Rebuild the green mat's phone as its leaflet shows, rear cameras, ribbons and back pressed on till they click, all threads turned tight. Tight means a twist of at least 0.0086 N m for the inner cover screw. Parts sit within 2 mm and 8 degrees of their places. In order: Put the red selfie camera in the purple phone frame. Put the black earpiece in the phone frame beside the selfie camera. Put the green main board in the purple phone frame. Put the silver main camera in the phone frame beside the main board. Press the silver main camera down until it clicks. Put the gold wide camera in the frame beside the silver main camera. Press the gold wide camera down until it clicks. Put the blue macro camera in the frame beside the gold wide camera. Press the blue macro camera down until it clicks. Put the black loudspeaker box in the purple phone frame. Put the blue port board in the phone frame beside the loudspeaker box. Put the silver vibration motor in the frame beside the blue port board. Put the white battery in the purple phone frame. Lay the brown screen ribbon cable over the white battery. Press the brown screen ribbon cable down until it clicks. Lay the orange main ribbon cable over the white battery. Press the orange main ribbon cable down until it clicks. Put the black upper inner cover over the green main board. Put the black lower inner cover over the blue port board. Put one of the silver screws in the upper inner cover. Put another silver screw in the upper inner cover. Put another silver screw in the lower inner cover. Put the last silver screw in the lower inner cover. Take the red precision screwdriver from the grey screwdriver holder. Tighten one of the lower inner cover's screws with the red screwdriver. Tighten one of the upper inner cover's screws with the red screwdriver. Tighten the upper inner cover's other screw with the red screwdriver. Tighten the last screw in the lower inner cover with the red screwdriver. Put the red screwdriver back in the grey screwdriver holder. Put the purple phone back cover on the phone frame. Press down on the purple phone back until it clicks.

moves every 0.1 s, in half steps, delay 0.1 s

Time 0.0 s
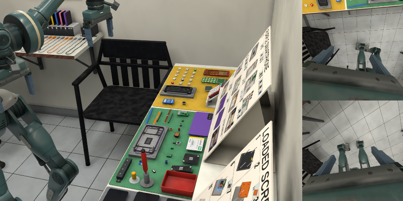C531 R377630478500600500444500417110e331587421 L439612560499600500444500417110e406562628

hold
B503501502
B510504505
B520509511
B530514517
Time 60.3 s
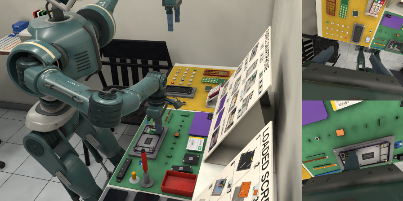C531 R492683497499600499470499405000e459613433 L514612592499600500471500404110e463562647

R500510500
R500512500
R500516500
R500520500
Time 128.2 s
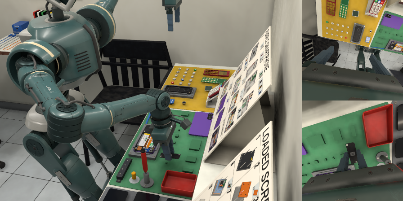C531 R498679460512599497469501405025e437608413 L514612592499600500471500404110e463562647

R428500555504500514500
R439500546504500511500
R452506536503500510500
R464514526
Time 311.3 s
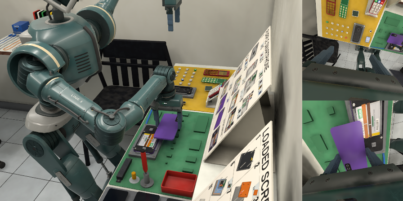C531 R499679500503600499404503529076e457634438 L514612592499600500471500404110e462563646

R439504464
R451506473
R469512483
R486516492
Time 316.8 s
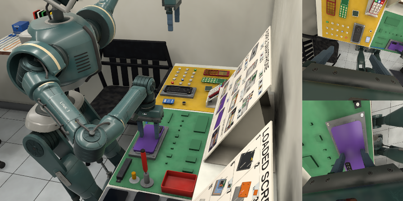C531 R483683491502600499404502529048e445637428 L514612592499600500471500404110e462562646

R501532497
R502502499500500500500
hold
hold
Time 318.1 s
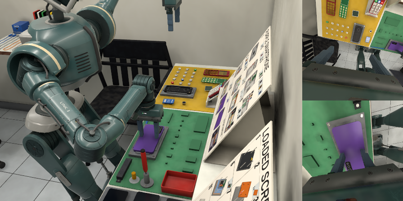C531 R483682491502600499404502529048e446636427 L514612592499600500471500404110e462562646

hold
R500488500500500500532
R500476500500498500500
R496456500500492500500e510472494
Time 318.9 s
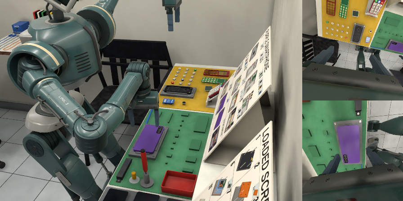C531 R478668492502600499400502510080e448627425 L514612592499600500471500404110e462562646

R453442503499438503500e502438485
R453446503499440503500e501438486
R455446503499442503500
R462452502499448503500
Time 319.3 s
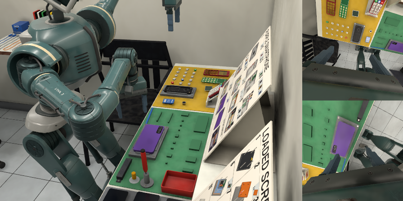C531 R468656492501600500406501465080e448614422 L514612592499600500471500404110e462563646

R466460502501456502500e497468495
R472468500501464502500e496458493
R479474501499472503500e498466497
R485482502499480503500
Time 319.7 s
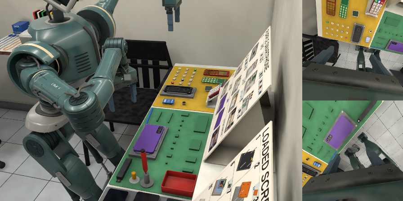C531 R461648493500600500422500438080e448606421 L514612592499600500471500404110e462562646

R491490501500488500500
R496496500
hold
hold
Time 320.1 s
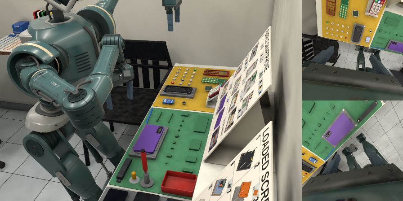C531 R460646493500600500427500432080e448604421 L514612592499600500471500404110e462562646

hold
hold
hold
hold
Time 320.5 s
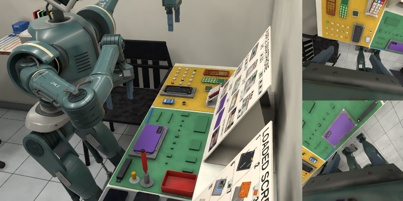C531 R460646493500600500427500432080e448604421 L514612592499600500471500404110e462562646

hold
hold
hold
hold
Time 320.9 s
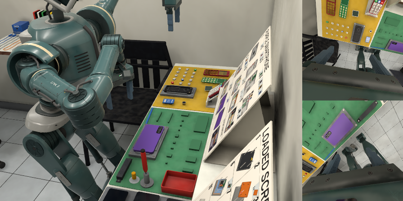C531 R460646493500600500427500432080e448604421 L514612592499600500471500404110e462562646

done
